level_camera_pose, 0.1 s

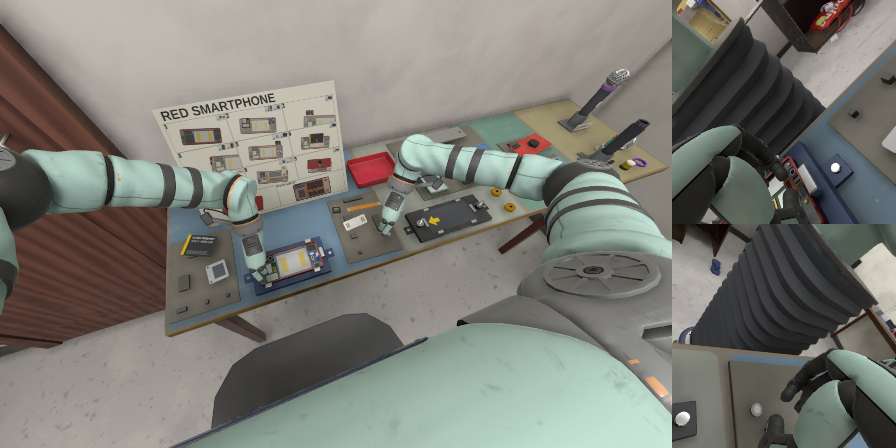R 150 556 337, 0 100 0, -51 0 -86, 8, tips 15 25 91, 15 54 92, 5 37 62. L -169 556 216, 0 100 1, -38 -1 93, 5, tips 15 -27 90, 15 -50 92, 6 -38 53. Base. Head -20 54. Camera 585, 2 85 53, 100 -2 0
R538639334500600500449500414008t500500500i500500500m500500500 L458639304500600501462499593005t500500500i500500500m500500500 B500500500 E500500

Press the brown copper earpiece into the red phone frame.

R538641334 L458640304500600501462499593000t500496498i501504498m500500501
